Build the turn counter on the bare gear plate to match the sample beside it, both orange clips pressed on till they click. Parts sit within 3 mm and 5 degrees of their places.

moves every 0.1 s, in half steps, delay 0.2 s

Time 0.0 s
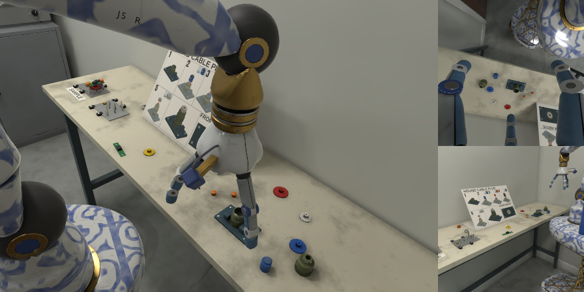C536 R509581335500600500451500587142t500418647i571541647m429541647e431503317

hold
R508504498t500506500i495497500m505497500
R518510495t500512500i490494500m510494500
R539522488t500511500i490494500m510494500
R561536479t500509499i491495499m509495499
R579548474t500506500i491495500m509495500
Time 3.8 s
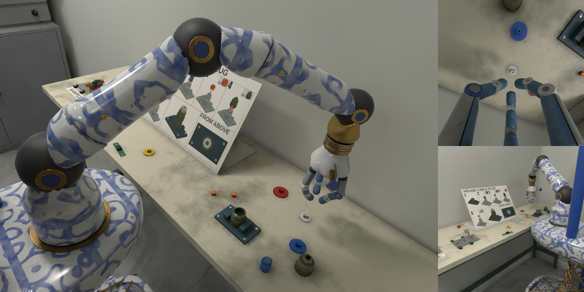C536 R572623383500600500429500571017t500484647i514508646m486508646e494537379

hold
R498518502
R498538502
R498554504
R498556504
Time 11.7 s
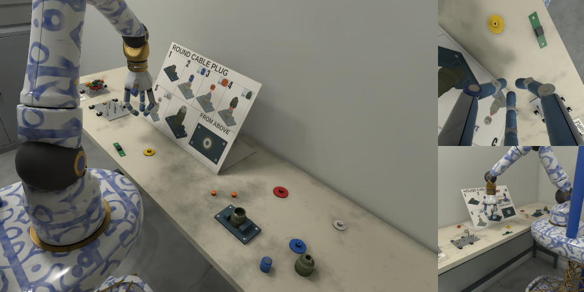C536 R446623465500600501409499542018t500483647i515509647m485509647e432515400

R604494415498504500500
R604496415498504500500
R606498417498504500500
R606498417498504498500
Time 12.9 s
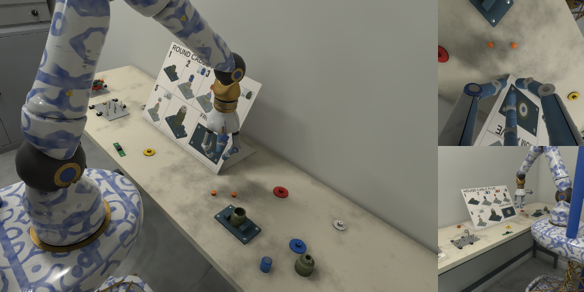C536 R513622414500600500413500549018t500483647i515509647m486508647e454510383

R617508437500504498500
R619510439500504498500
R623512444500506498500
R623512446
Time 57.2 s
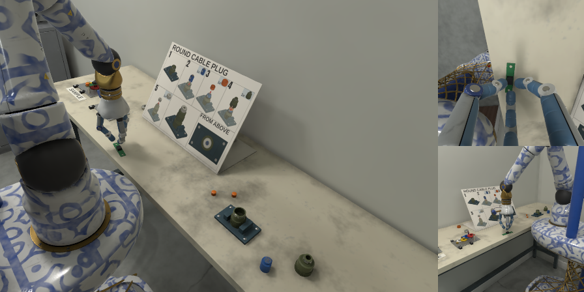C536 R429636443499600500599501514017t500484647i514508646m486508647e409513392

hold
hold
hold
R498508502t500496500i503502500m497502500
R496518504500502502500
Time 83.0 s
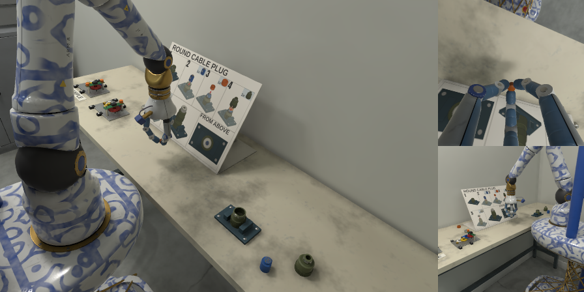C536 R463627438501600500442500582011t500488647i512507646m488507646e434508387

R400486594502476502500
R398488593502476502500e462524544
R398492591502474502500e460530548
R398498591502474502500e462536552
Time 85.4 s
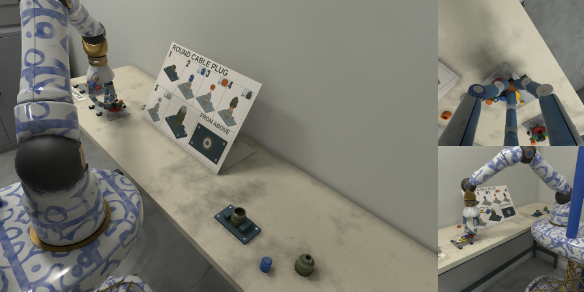C536 R404632490500600501410500543011t500488647i512507646m488507646e412532417

hold
hold
hold
Rt500502499i498499499m502499499
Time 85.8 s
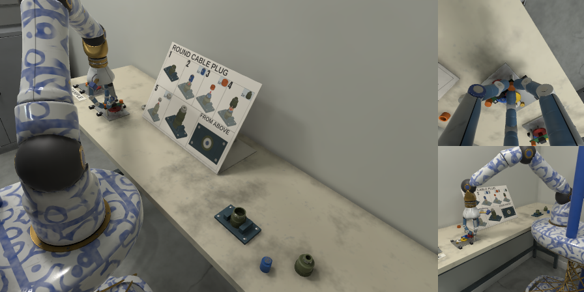C536 R404633490500600501410500543011t500488647i512507646m488507646e412532418

Rt500501500i499500500m501500500
Rt500499500i501500500m499500500
Rt500498500i502501500m498501500
Rt500497500i502501500m498501500
Rt500497500i502502500m497502500
Rt500497500i501501500m499501500
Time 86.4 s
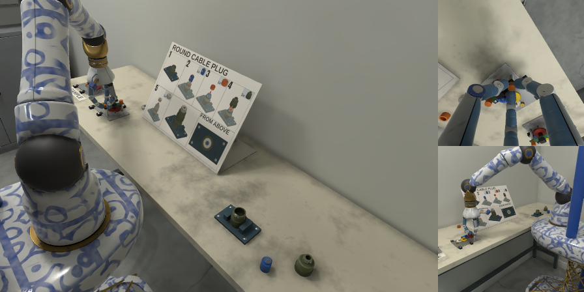C536 R404633490500600501410500543013t500486647i514507646m487508646e412532418

Rm499500500
R500498498
R500494498
R500488500
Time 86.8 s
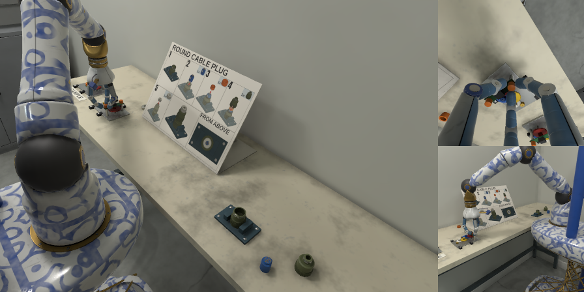C536 R404633490500600501410500543019t500483647i515508646m485509646e412532418

R500482500
R500484500
R500490500
hold
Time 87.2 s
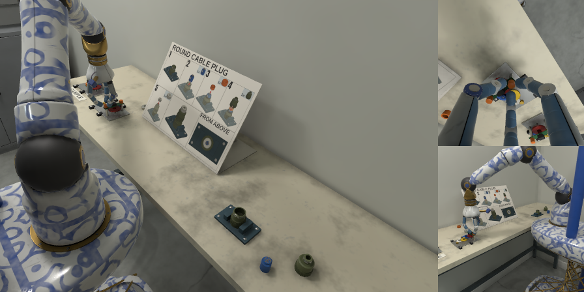C536 R404630490500600501410500543019t500483647i515508646m485508646e412531417

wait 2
Rt500506499i496498500m504498500
hold
Rt500505500i496498500m504498500
Rt500504500i496498500m504498500
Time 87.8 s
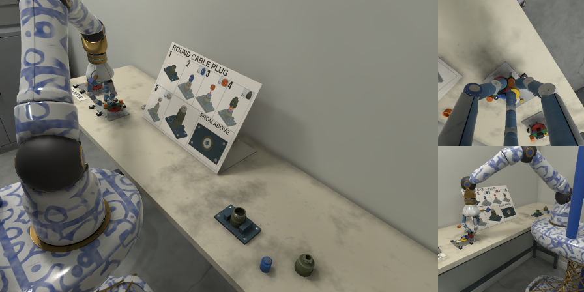C536 R404629490500600501410500543017t500484647i514508646m486508646e412531417

Rt500504500i496498500m504498500
Rt500505500i496498500m504498500
Rt500504500i496497500m504497500
Rt500504500i495497500m504497500
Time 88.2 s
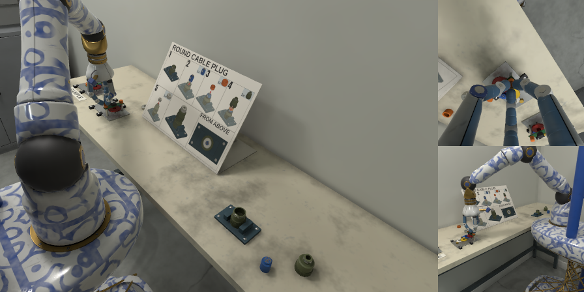C536 R404629490500600501410500543005t500491646i510506647m491506647e412531417

R500502500t500502499i497498498m503498498
R500508500t500505498i494496497m506496497
R500514500i494496496
R500518500t500505498
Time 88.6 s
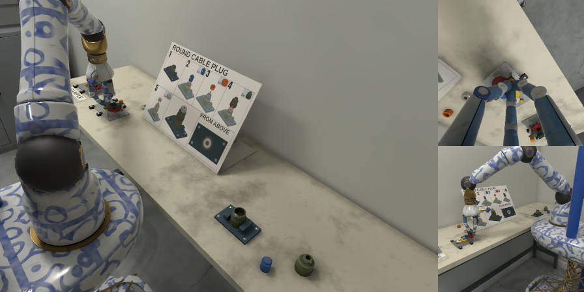C536 R404629490500600501410500543000t500493647i507504648m493504648e412531417

R500524498t500506497i492496496m507496496
R500528500t500509496i489493494m511494494
R500530500t500510495i488493493m512493493
R502530500t500510495i487492492m513492492
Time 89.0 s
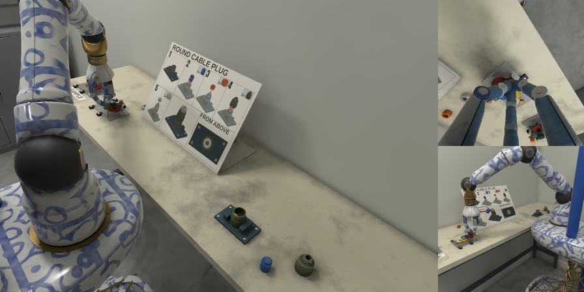C536 R404630490500600501410500543000t500494647i507504647m493504647e412531417

R502524500
R502512500
R502500500
R502492500498500498500
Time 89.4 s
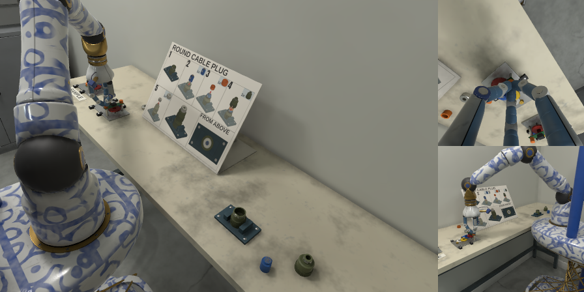C536 R404631490500600501410500543000t500494647i507504647m493504647e412531417

R506482504
R517474515e502500502
R531478529i488493493m511492493e507512512
R542490542i488492492m512492492
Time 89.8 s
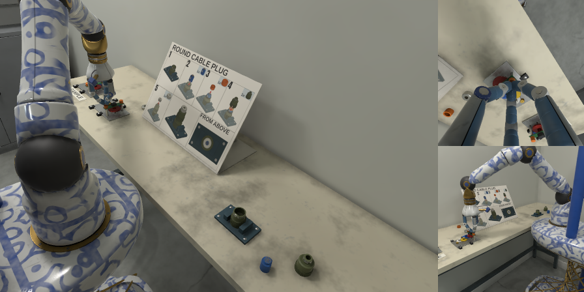C536 R405628490501600500410501543000t500495647i506504647m494504647e412531417

R544502544
R538514538
R523520523
R510520510
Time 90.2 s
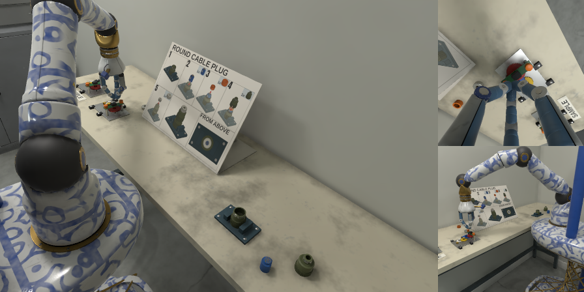C536 R413627499501600500410501543000t500495647i506504647m494504647e415536421

R502518502t500504498i495496497m505496497
R500520498t500503498i495497497m505497497
R500524498
R502528500t500507497i492495496m509495495
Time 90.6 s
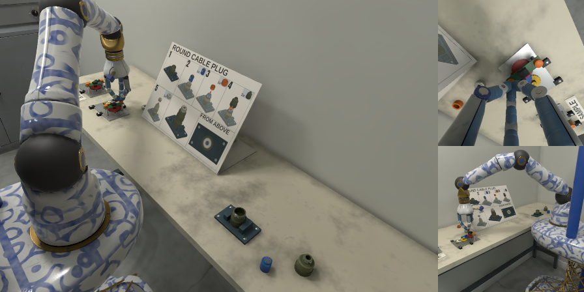C536 R415630501501600501410501543000t500494647i506504646m494504647e417539424

R502530500t500508496i490494495m510494494
Rt500509496i489493495m511493494
R502522498t500510495i488493494m512492493
R502512498
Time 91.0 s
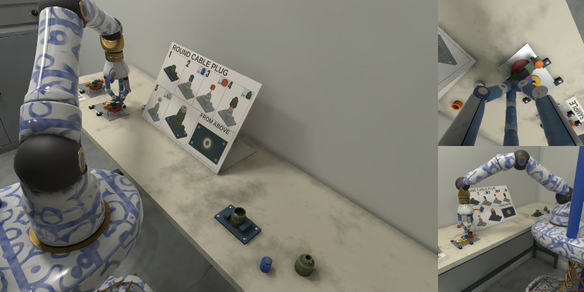C536 R415631501501600501410500543000t500494647i506504645m493504647e417539425

R502500500
R502490500
R502488498
R500490498m512493492
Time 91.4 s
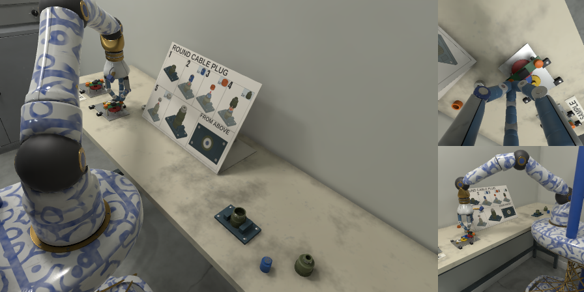C536 R415630501501600500410501543000t500494647i506504646m494504647e417539424

hold
hold
hold
R500486498t500506496i491495494m509494494
R500470492t500492499i505502498m495502498
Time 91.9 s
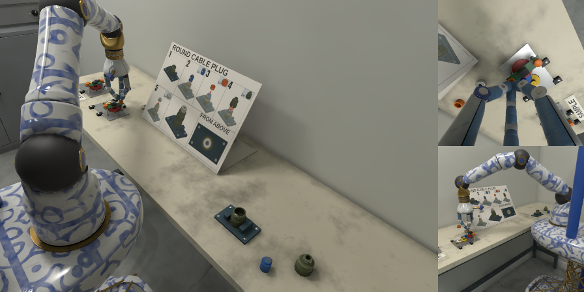C536 R415629501501600500410501543000t500494647i506504647m494504647e417538424

R503446478t500476500i520511500m480511500
R504428462t500474501i524514501m476514501
R504416454t500480500m481511501
R504420452m490506500
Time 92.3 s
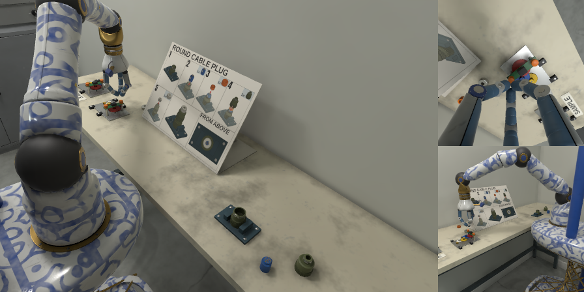C536 R415623499501600500410501543012t500485646i511506645m489506646e417535421

R506438462
R503462476t500499500
R502482490
R500494496
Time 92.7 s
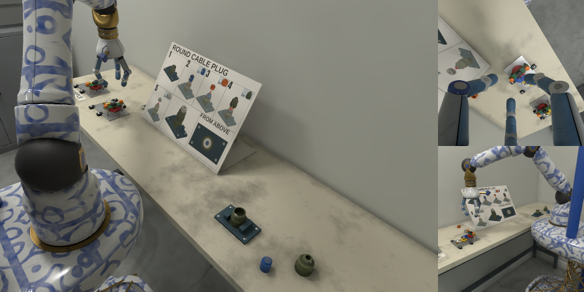C536 R416607490501600501410500543054t500465646i530517647m470517647e419523411

hold
hold
hold
hold
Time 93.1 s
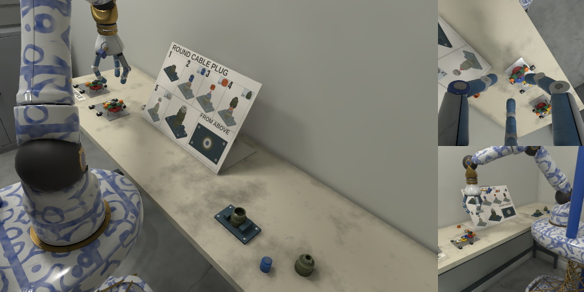C536 R416605488501600500410501543055t500465646i531518647m469518647e419522409

hold
hold
hold
hold
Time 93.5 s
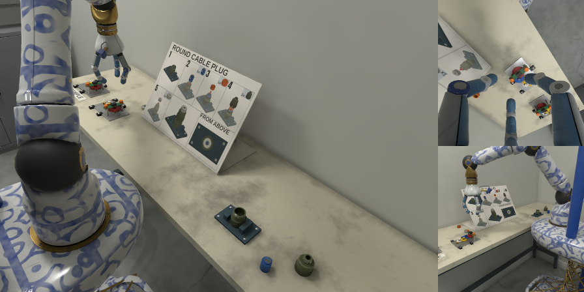C536 R416605488501600500410501543055t500465646i531518647m469518647e419522409

hold
hold
hold
hold
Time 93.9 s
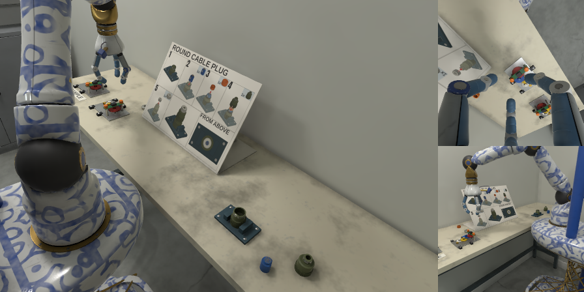C536 R416605488501600500410501543055t500465646i531518647m469518647e419522409

done
